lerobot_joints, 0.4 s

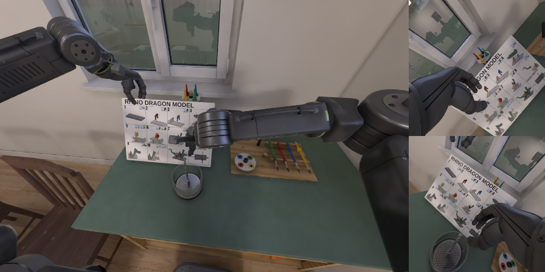R joints 101 17 -96 117 58 -69 99, 437 103 1037, -4 25 -97, 97 26 3, 25, tips 13 21 104, 20 58 105, 6 58 106, -9 34 55, -18 33 50. L joints 123 65 -104 105 89 -70 31, 534 291 1151, 0 0 -100, -98 17 0, 26, tips 13 -20 104, 20 -59 105, 5 -58 105, -8 -34 56, -18 -33 50. Torso joints 720. Base. Camera 135 14 1395, 71 10 -69, 14 -99 0
{"right_j1.pos": 101.1, "right_j2.pos": 16.7, "right_j3.pos": -96.1, "right_j4.pos": 116.8, "right_j5.pos": 58.0, "right_j6.pos": -68.8, "right_j7.pos": 99.3, "right_grip.pos": 31, "right_thumb_x.pos": 12.8, "right_thumb_y.pos": 20.7, "right_thumb_z.pos": 104.4, "right_index_x.pos": 19.9, "right_index_y.pos": 58.2, "right_index_z.pos": 105.0, "right_middle_x.pos": 5.6, "right_middle_y.pos": 57.8, "right_middle_z.pos": 105.6, "right_ring_x.pos": -8.6, "right_ring_y.pos": 34.5, "right_ring_z.pos": 54.7, "right_little_x.pos": -17.9, "right_little_y.pos": 32.8, "right_little_z.pos": 49.7, "left_j1.pos": 123.2, "left_j2.pos": 65.3, "left_j3.pos": -104.0, "left_j4.pos": 104.9, "left_j5.pos": 88.8, "left_j6.pos": -70.1, "left_j7.pos": 31.0, "left_grip.pos": 32, "left_thumb_x.pos": 12.8, "left_thumb_y.pos": -20.2, "left_thumb_z.pos": 104.5, "left_index_x.pos": 19.6, "left_index_y.pos": -58.9, "left_index_z.pos": 105.5, "left_middle_x.pos": 5.4, "left_middle_y.pos": -58.4, "left_middle_z.pos": 105.3, "left_ring_x.pos": -8.3, "left_ring_y.pos": -34.1, "left_ring_z.pos": 55.6, "left_little_x.pos": -18.1, "left_little_y.pos": -32.6, "left_little_z.pos": 50.3, "t1.pos": 720.5, "forward.pos": 0.0, "left.pos": 0.0, "turn_left.pos": 0.0}

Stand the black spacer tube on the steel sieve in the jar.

{"right_j1.pos": 105.8, "right_j2.pos": 27.4, "right_j3.pos": -100.7, "right_j4.pos": 113.5, "right_j5.pos": 64.1, "right_j6.pos": -67.1, "right_j7.pos": 92.8, "right_grip.pos": 31, "right_thumb_x.pos": 12.0, "right_thumb_y.pos": 20.6, "right_thumb_z.pos": 104.4, "right_index_x.pos": 19.9, "right_index_y.pos": 58.3, "right_index_z.pos": 104.9, "right_middle_x.pos": 5.6, "right_middle_y.pos": 57.8, "right_middle_z.pos": 105.6, "right_ring_x.pos": -8.6, "right_ring_y.pos": 33.5, "right_ring_z.pos": 55.7, "right_little_x.pos": -18.3, "right_little_y.pos": 32.7, "right_little_z.pos": 49.1, "left_j1.pos": 123.1, "left_j2.pos": 65.4, "left_j3.pos": -104.1, "left_j4.pos": 104.9, "left_j5.pos": 88.7, "left_j6.pos": -70.0, "left_j7.pos": 30.9, "left_grip.pos": 32, "left_thumb_x.pos": 12.8, "left_thumb_y.pos": -19.5, "left_thumb_z.pos": 104.6, "left_index_x.pos": 19.6, "left_index_y.pos": -58.3, "left_index_z.pos": 105.5, "left_middle_x.pos": 5.4, "left_middle_y.pos": -58.0, "left_middle_z.pos": 104.8, "left_ring_x.pos": -8.3, "left_ring_y.pos": -34.4, "left_ring_z.pos": 55.7, "left_little_x.pos": -17.7, "left_little_y.pos": -32.6, "left_little_z.pos": 49.5, "t1.pos": 721.1, "forward.pos": 0.0, "left.pos": 0.0, "turn_left.pos": 0.0}
